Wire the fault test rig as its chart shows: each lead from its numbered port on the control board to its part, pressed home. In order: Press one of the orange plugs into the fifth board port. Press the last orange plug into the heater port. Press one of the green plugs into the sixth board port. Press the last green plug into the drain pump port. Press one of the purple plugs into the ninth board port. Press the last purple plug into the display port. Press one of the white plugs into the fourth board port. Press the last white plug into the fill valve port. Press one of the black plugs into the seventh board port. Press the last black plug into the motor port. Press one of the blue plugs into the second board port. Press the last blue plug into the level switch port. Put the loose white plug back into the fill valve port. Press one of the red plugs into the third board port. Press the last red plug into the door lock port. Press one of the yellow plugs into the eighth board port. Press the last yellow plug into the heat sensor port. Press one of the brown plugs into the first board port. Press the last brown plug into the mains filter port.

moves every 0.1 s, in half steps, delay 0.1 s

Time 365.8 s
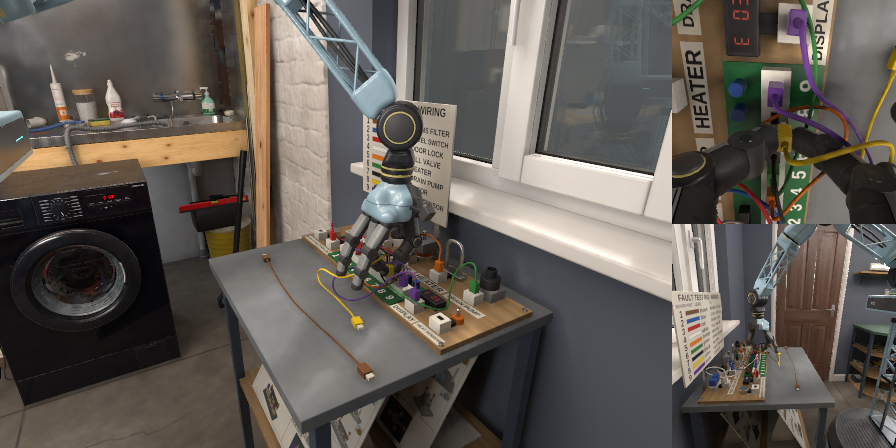C522 R521600436496600500411496455005t500485675i530595676m500513678r470595676e446446446

hold
hold
R501500498
hold
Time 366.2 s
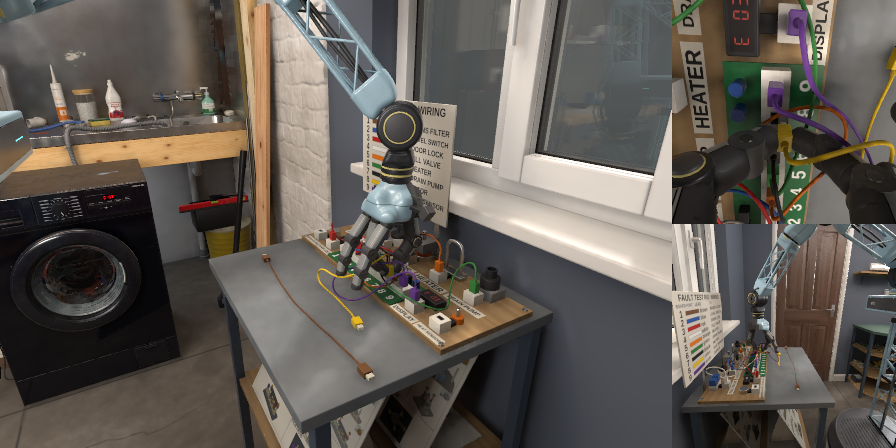C522 R521600436496600500411496455005t500485675i530595676m500513678r470595676e446446446

R505500496
R509500494
R512500494
R512500494
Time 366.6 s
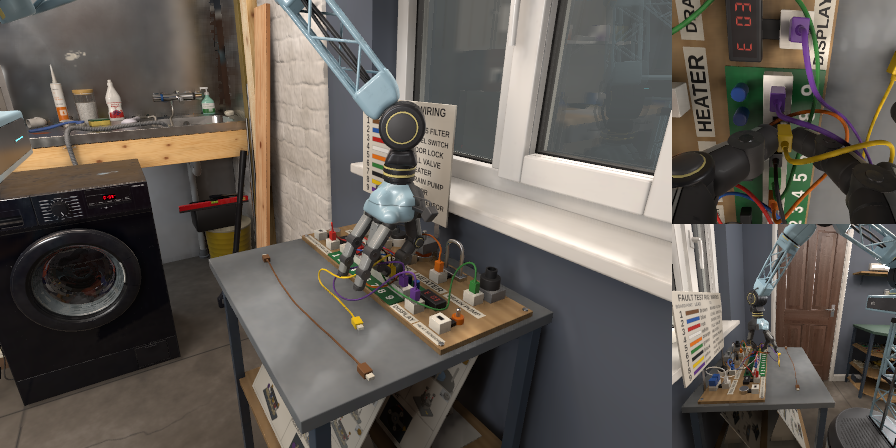C522 R523600435496600500411496455005t500485675i530595676m500513678r470595676e446447445

R512500494
R510500493
R510500493
R510500493
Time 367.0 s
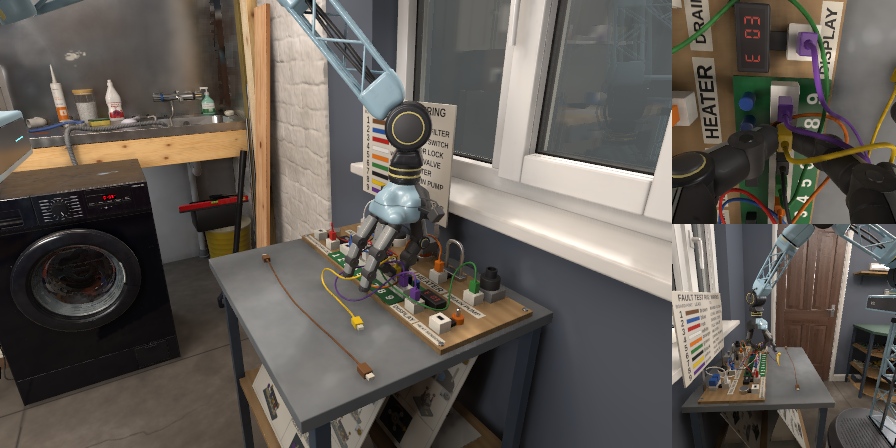C522 R525600434496600500411496455005t500485675i530595676m500513678r470595676e448448444

hold
hold
hold
hold
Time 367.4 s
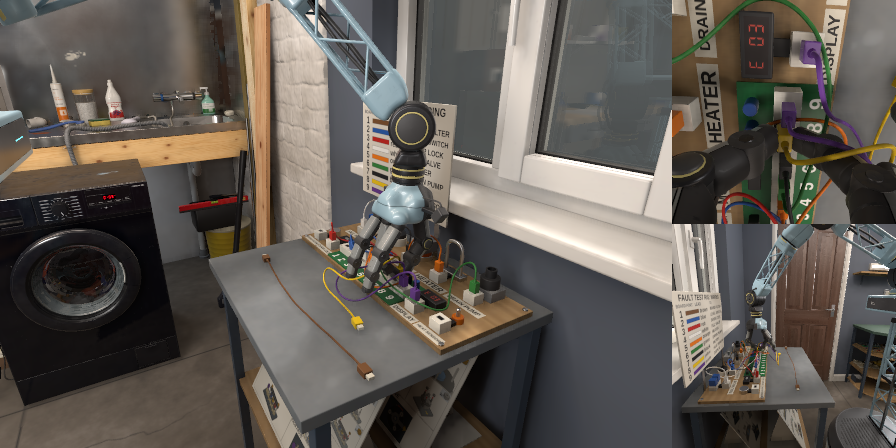C522 R526600433496600500411496455005t500485675i530595676m500513678r470595676e448449444

R498500503
R492498507
R490498507
R490498507
hold
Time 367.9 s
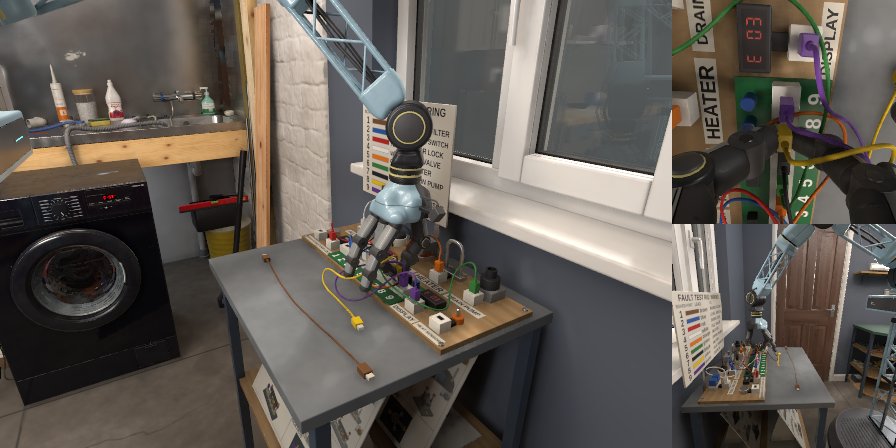C522 R524599434496600500411496455005t500485675i530595676m500513678r470595676e447448445

hold
R500500500
hold
R500502500
R500506500
R500510500
